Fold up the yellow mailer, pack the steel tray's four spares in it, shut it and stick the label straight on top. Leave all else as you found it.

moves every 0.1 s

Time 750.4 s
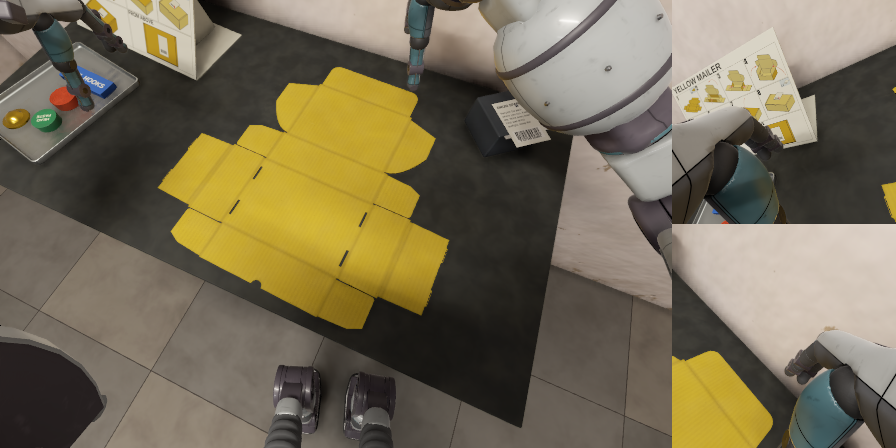C568 R536602376500600499510501600119t521486652i530630654m506630655e620593290 L391603367500600500491500400119t521513652i530370654m506370654e362614252 E506568

hold
R500497500e496502499 L500497500e497495499
R500489500e490503497 L500490500e492484497
R500480500501500500500e486499495 L500481501501500500500e488472495
R500473500e485493495 L500474501e488465495
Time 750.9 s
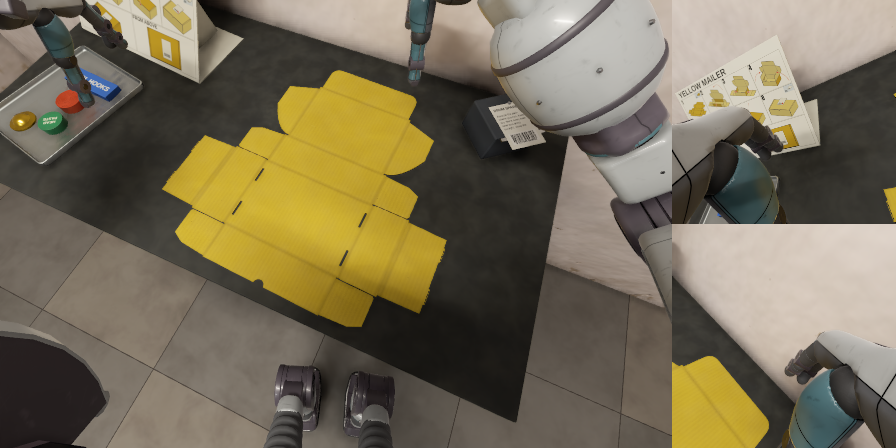C568 R536601378500600500510500600119t521486652i530630654m506630655e617598291 L391602369499600501491501400119t521513652i530370654m506370654e359612253 E506568

R500469500e484488496 L500468500501500500500e488462497
R501471500e486485496 L500470500e491464497
R500476501501500499500e489483494 L500475500e495469495
R500478501e491482492 L500478500500500499500e496471495
R500476500e491481492 L500476500e496470495
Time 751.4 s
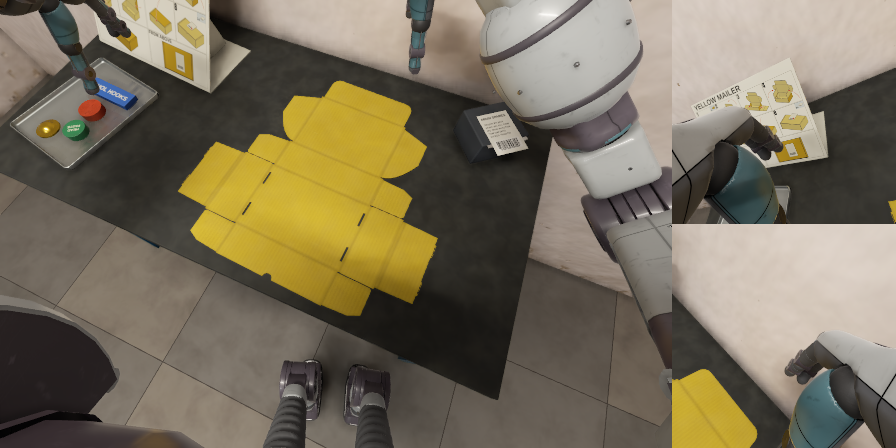C568 R537600385501600501509499600119t521486652i530630654m506630655e611604295 L392602376500600501491501400119t521513652i530370654m506370654e355608258 E506568

R500477499e490481491 L500478500e497470495
R500481499e490481489 L500480500e497471494
R500484500e488483488 L500483499e497471493
R500490499499500500500e487486485 L500489499e498473492
R500499499498500500500e487493484 L500498499499500500500e498478491
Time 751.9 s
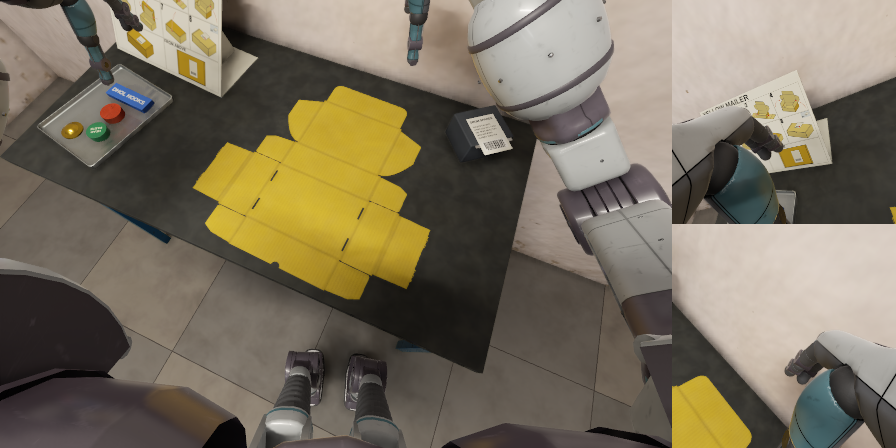C568 R538604394501600501509499600119t521486652i530630654m506630655e606608299 L393606385500600501491501400119t521513652i530370654m506370654e355606265 E506568

R500507499e489502489 L500505499498500500500e497487494
hold
R500503500500501500500
hold
hold
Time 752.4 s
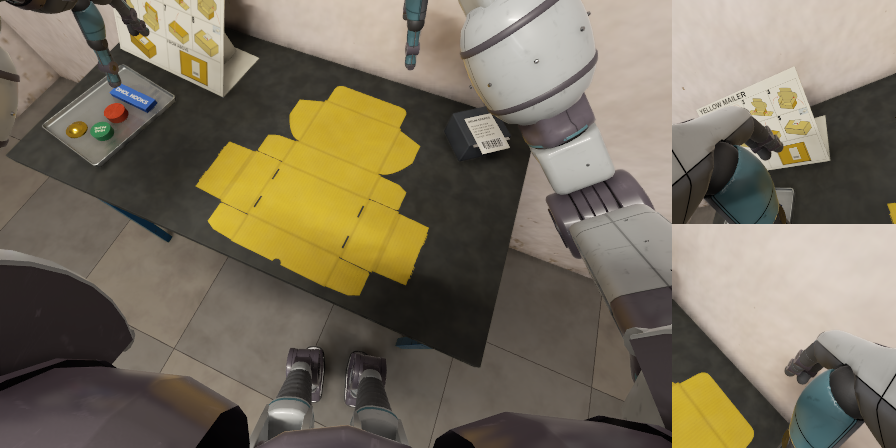C568 R538609397500600499510501599119t521486652i530630654m506630655e603612298 L393610388500600499491499400119t521513652i530370654m506370654e354605266 E506568

L500499499 E502495
R500498500 E510478
E519456
E524445
E520454
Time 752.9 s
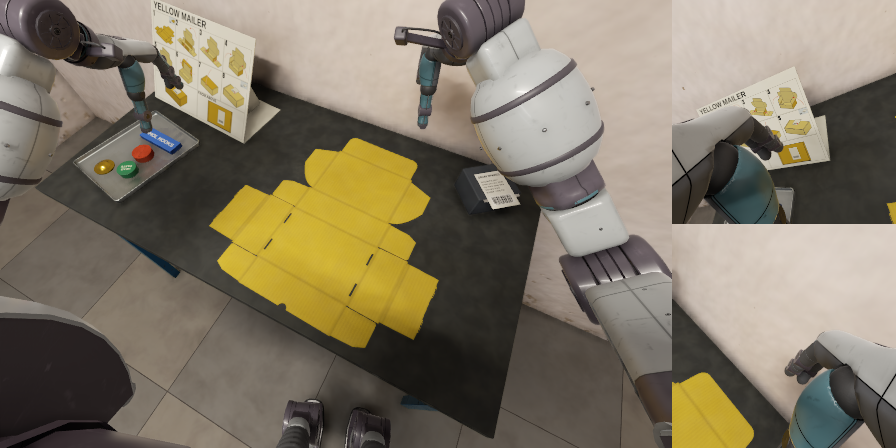C558 R549611391500600499517501598119t521486652i530630654m506630655e608614288 L405613392500600500484500401119t521513652i530370654m506370654e357608273 E510558

hold
hold
hold
hold
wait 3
B497502499
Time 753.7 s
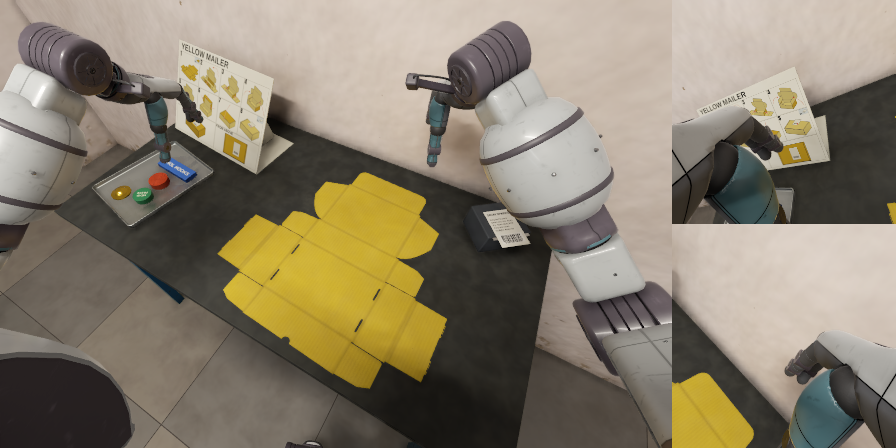C554 R554613388500600499520501598119t521486652i530630654m506630655e609615284 L409614394500600500481500402119t521513652i530370654m506370654e358609277 E511554

B491506495
B483511490
B475517485
B468522482
B462527478
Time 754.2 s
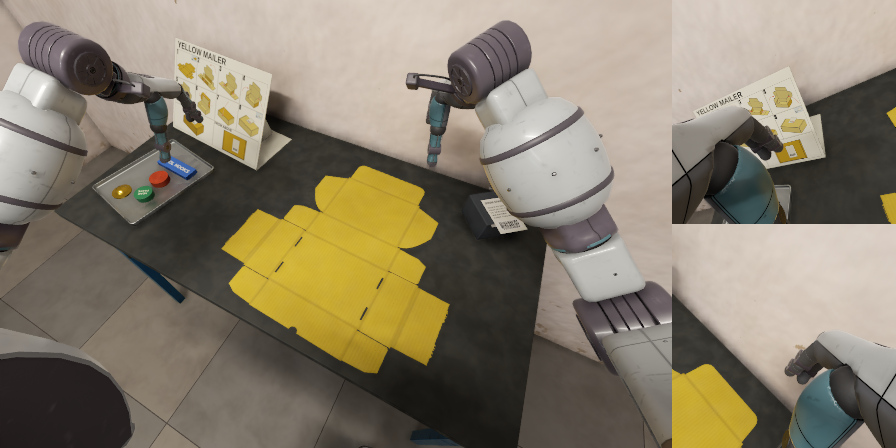C554 R554613388500600499520501598119t521486652i530630654m506630655e609615283 L409614394500600499481499402119t521513652i530370654m506370654e358609276 E511554

B456531475
B451534472
B448536470
B446538468
B445539467
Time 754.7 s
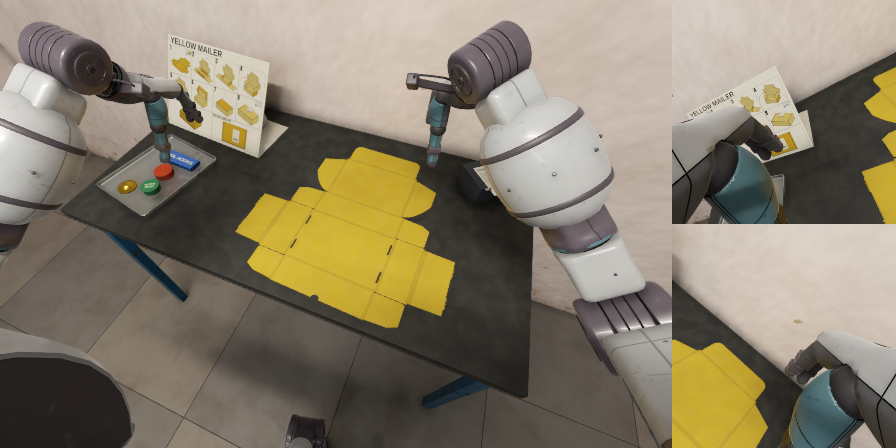C554 R554612388500600499520500598119t521486652i530630654m506630655e609615284 L409614394500600500481500402119t521513652i530370654m506370654e358609277 E511554

B444539467
B445539468
B448537470
B452534472
B456530475
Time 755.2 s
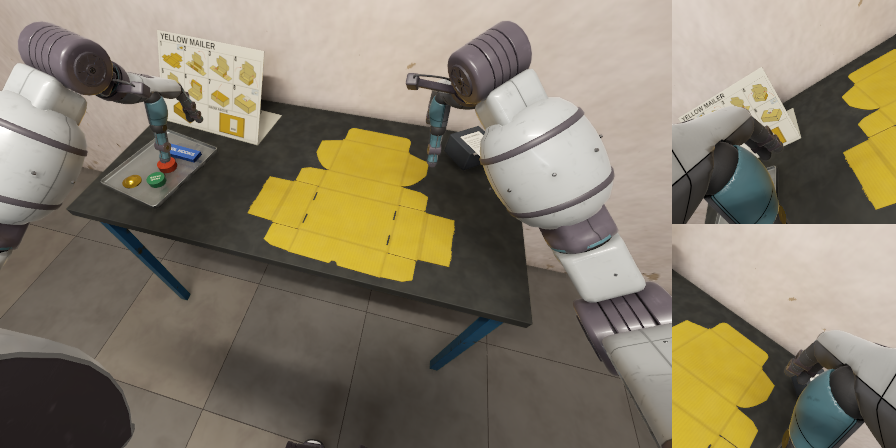C554 R554612388500600500520500598119t521486652i530630654m506630655e610615284 L409613394500600500481500402119t521513652i530370654m506370654e359609277 E511554

B462527478
B468522481
B475517485
B483512490
B491506495
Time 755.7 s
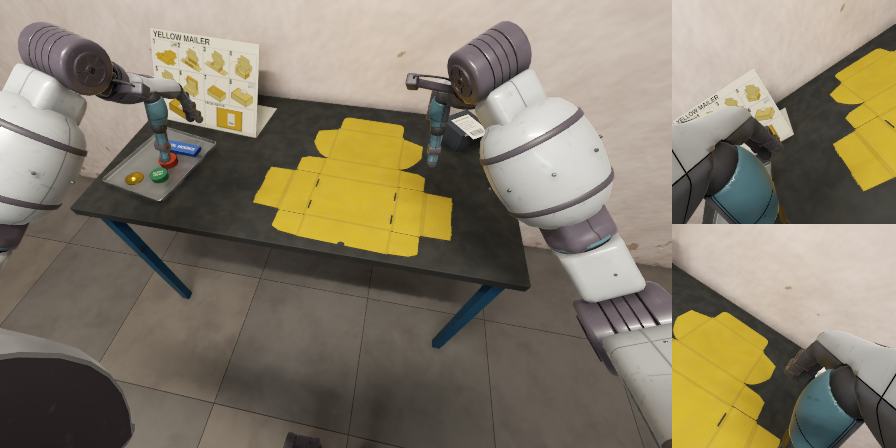C554 R554612388501600500520500598119t521486652i530630654m506630655e610615285 L409613394500600500481500402119t521513652i530370654m506370654e359609278 E511554

hold
hold
hold
hold
hold
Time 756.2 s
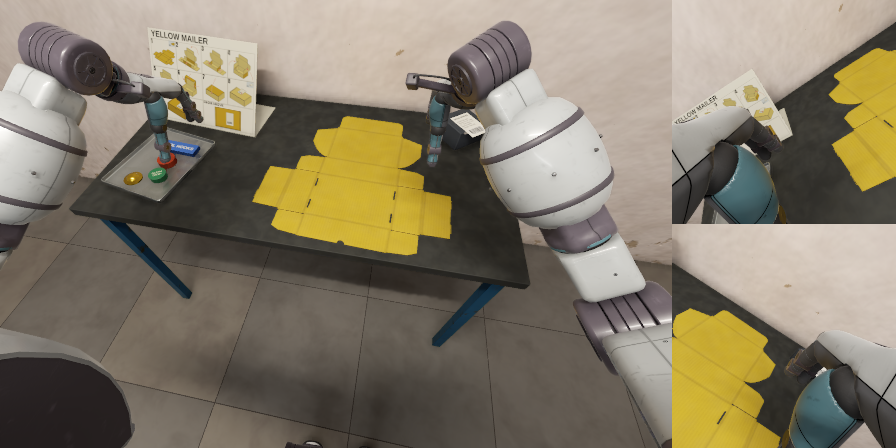C554 R554613388500600499520501598119t521486652i530630654m506630655e609615283 L409614394500600500481500402119t521513652i530370654m506370654e358609276 E511554

R508517508497500501500t500501501i500499501m500498500 L515506513498500500500t500499500i500501500m500502500
R518536518494501501500t500505501i500495501m500495500 L533513527496501501500t500495501i500505501m500505500
R525547525492501502500t500508501i500492501m500492500 L543517536494501502500t500492501i500508501m500508500
R525546526493501502500t500511501i500491500m500490500 L543516537495501502500t500490501i500510501m500510500
R522543522494501502500t500512501i500495499m500489500 L540515534495501501500t500489500i500510500m500511500
